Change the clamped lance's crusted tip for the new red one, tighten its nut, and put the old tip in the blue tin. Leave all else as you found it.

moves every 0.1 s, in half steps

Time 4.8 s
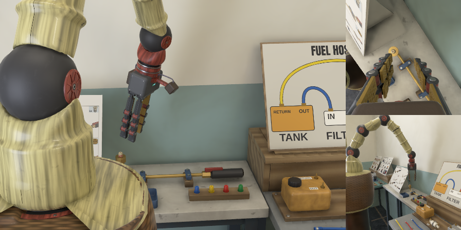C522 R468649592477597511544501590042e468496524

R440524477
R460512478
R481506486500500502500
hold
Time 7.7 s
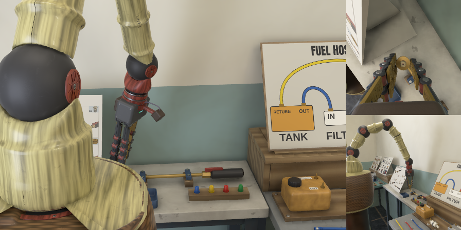C522 R461665589477597512544500590028e465507531

R499496494500500500500
hold
hold
hold
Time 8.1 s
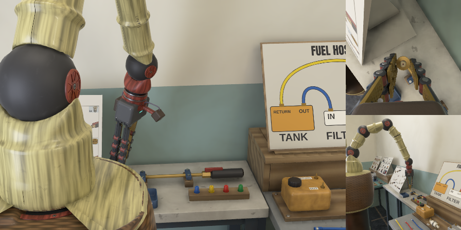C522 R461665589477597512544499590027e465507531

hold
hold
R500496496498478500500
R500496498498454500500
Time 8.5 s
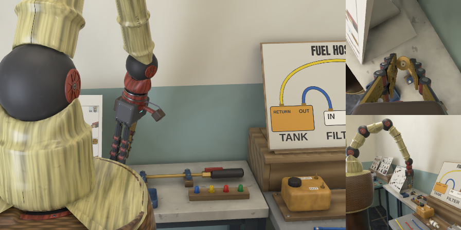C522 R461665589477597510538499592027e465507531

R498496498500432500500
R500496500500416500500
R498496500500410500500
R498496500502412500500
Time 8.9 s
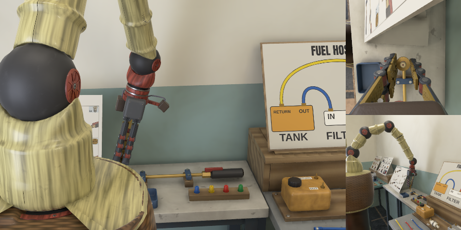C522 R461665590475597495481500598027e465511535

R496496500502412500500
R496496500500414502500
R496496500500426502500
R496496500502442500511
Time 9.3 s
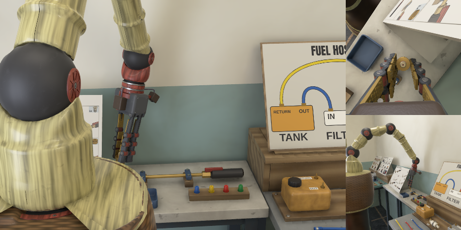C522 R461665590482597482431501572027e461516539

hold
R498496500500502502500
R500496498500536502500
R500496498502562500500
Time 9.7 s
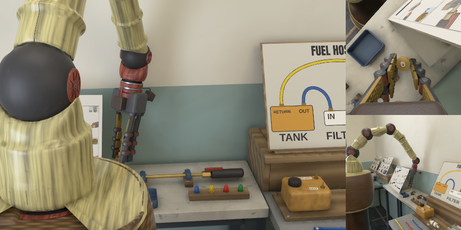C522 R461665590483597480425500567027e461516539

R500496496502584500500
R499498494500600502500
R499498494500606502500
R501496494500606500500
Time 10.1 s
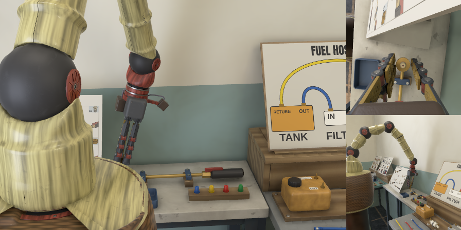C522 R461666590474597497487499599037e465511534

R499496492500606500500
R499496492500606500500
R497498492500606500500
R497498492500604500462
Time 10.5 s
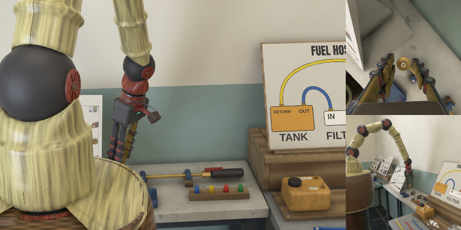C522 R461666589480597517564500577038e463506529

R497498494500590500500
R497498494500570500500
R498498496500534500500
R500498498500500500500e501502516
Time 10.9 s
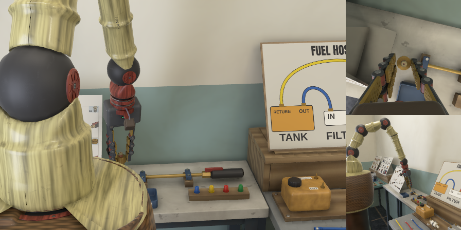C522 R461666588491597525594499535029e459504528

R500498496500466500500e513508515
R500498496500438500500
R500498498500414500500
R500498500500398500500
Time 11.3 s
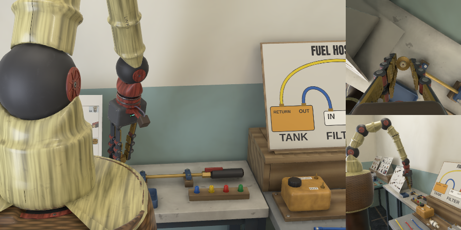C522 R461666589483597519572499570027e462505529

R500498500500392500500
R498498500500392500500
R496498500500392500500
R496498500500392500500
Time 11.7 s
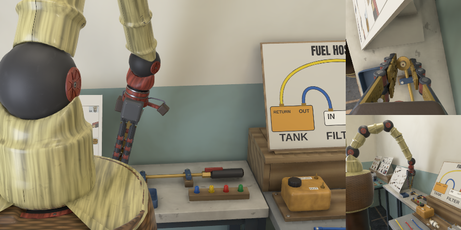C522 R462666590475597500498500600027e465511533

R494498501500392502500
R494498501500394502500
R494498499500408500500
R494498499500426500500
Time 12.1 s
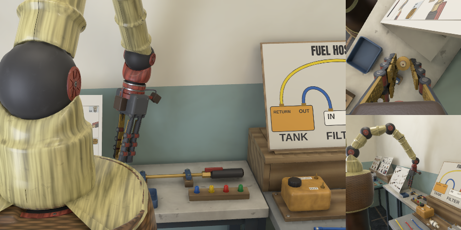C522 R461666590481597483435500576027e461516538

R496498496500458500500
R496498496500486500500
hold
hold
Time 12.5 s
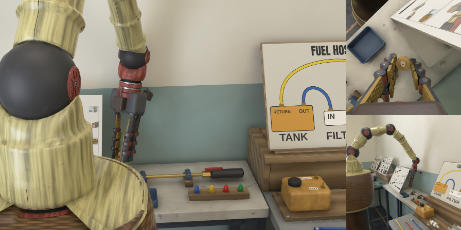C522 R461665591486597479418500557027e460517539

R498498496500504500511
R498498496500512500500
R498498496500534500500
R499498494500560500500
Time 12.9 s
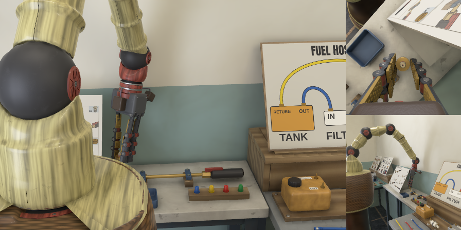C522 R461666590483597481426500567032e460516539

R504496496500584502500
R505494493500600502500
R503496494500606500500
R501496494500606500500
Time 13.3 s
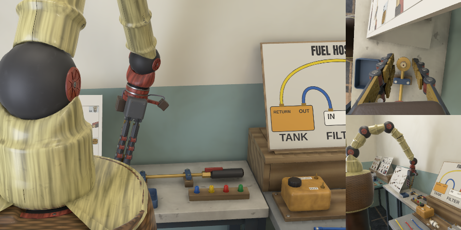C522 R461666590475597497488500599038e465512534

R499496492500606500500
R497496494500606500500
R497496492500606500500
R497496494500602500462
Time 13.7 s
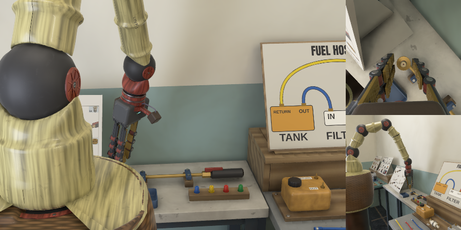C522 R461665589480597516564500577038e463506528

R497496494502590500500
R497498494502570500500
R497498494500534500500
R500496498500500500500
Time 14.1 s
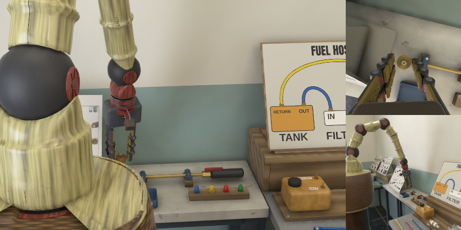C522 R461666588491596525593500536037e459504526

R502498500500466500500
R502498498498438500500
R502498500500414500500
R502498500500400500500
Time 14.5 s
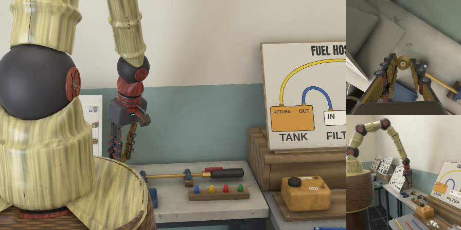C522 R461665589482597518571500571027e462506527

R500498500500394500500
R498498500502394500500
R496498500502394500500
R496498500502394500500
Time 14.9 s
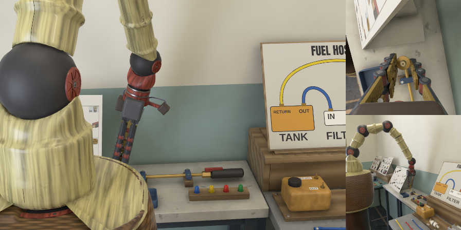C522 R462665590475597499498501600027e465512531

R494498501502394502500
R494498499502396502500
R494498499502408500500
R494498497502428500511
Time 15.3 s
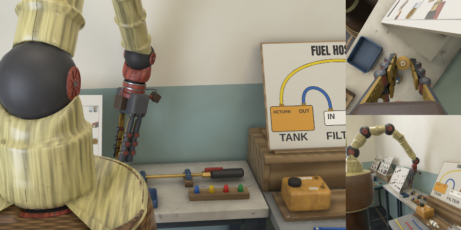C522 R461665591482597481429501570027e461517537

R496498496500464502500
R497498494500500502500
R499498494500534500500
R502498496500560500500
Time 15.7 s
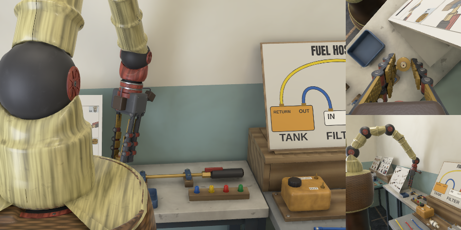C522 R461665590483597480426501567036e460517537

R502496498502584500500
R504496496502600500500
R501496492500606502500
R501496494500606502500
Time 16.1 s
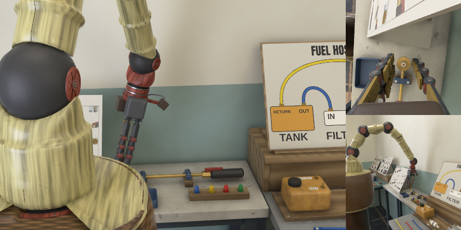C522 R461665589475597497487500599038e465513532

R499498494500606500500
R497496494500606500500
R495496492500606500500
R495496494500604500462
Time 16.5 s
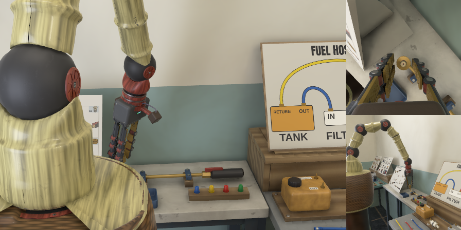C522 R461665589480597516564500577038e463507526

R495498494500590500500
R498498496500570500500
R500496496500536500500
R502498496500500500500
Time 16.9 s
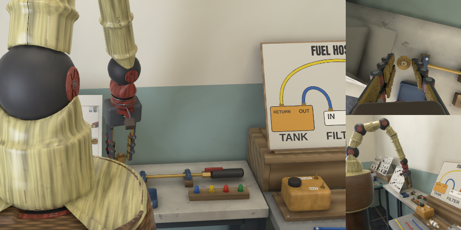C522 R461665588491597524594500535033e459504525

R502498498500466500500
R502496498500438500500
R502496500500414500500
R500496500500400500500
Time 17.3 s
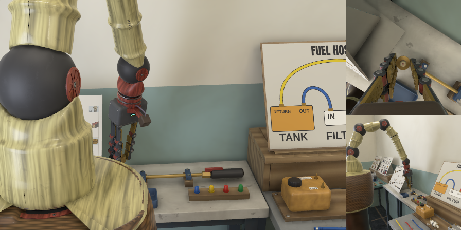C522 R461665589482597518571500571027e462507525

R500496500502394500500
R498496500502392500500
R496496500502394500500
R496498500502394500500
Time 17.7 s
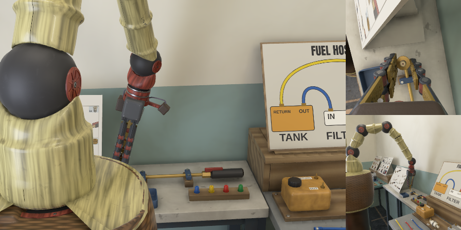C522 R462665590474597499497501600027e464513530

R494498501502394500500
R494498499502396500500
R494498499502410502500
R494498497500428502500
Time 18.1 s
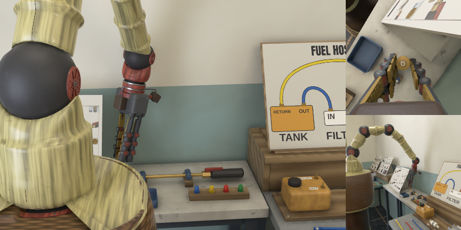C522 R461665591482597481429501570027e461518535

R496498496500460502500
R497498494500486502500
Re505486534
Re503486534
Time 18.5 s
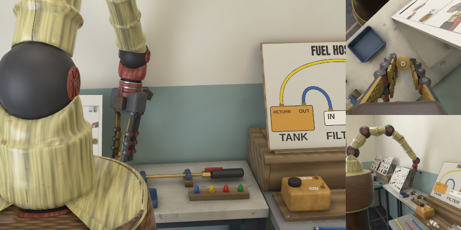C522 R461665591486597479417500556027e459519536

R497498494500502500500
hold
R497498494500502500511
R497498494500506500500
R497498494500514500500
R499498494500536500500
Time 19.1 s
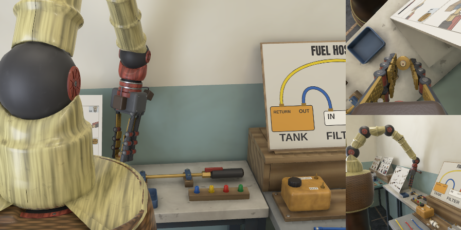C522 R461665590485597479420500560029e459519536

R501496494500562500500
R502496496500584502500
R504496496500600502500
R504496496500606500500
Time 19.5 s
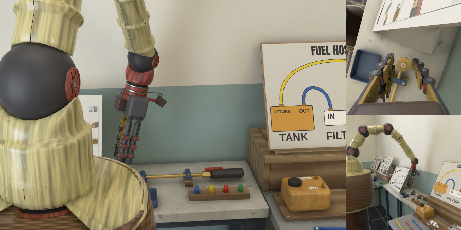C522 R461665590475597491467500595038e464516532

R501496494500608500500
R497496492502606500500
R497496492500606500500
R497498494500606500500
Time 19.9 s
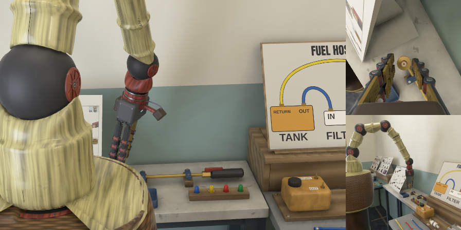C522 R461665589477597512547500588038e464509526

R495498494500602500462
R495496494500590500500
R498496496500570500500
R500498496500536500500
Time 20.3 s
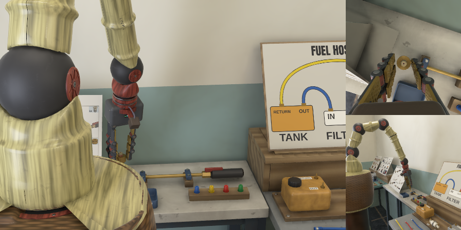C522 R461665588489597523590500544035e459505524

R502498498500500500500
R502498496500466500500
R502498498500438500500
R502498500500414500500e523522514
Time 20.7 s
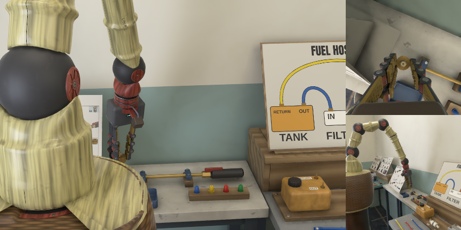C522 R461665588485597522582500557028e460507523

R502498500500400500500
R500498500500394500500
R498498500500394500500
R498498500500394500500
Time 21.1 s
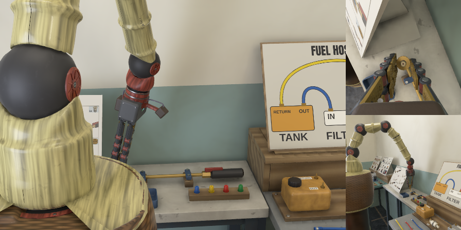C522 R462665589475597505518500598027e464512527

R496498500500394500500
R496498500502394500500
R494498499502396500500
R494498499502408500500
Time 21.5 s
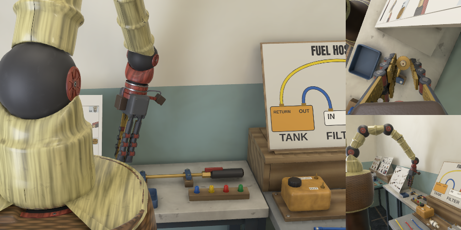C522 R462665590479597485442500581027e462518533

R494498497500428500511
R496498496500464500500
R497498494500500500500
R499498494500534500500
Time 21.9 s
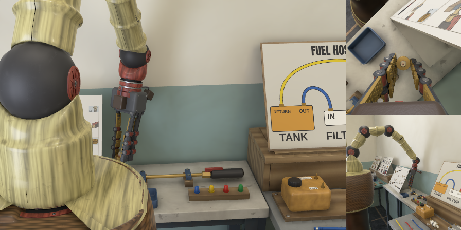C522 R461665590485597479420501560030e459519535

R502498496502560500500
R504496498502584500500
R504496496500600502500
R501496494500606502500
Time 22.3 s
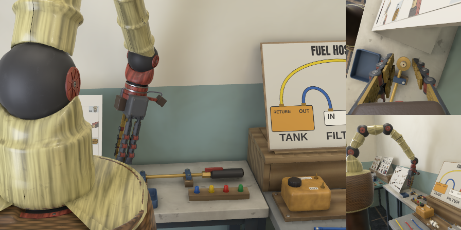C522 R461665590476597491467500595038e463516531

R501496494500606500500
R499496494500606500500
R497498492500606500500
R497496494500606500500
